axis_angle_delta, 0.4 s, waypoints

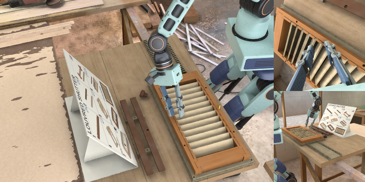R 383 331 83, -22 40 -89, 78 -48 -41, 32. Camera 548 1135 1056, -2 -69 -73, -100 5 -2

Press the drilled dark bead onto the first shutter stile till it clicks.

position: 5.5 2.7 0.3; rotation: -0.15 -0.46 0.87 25.8
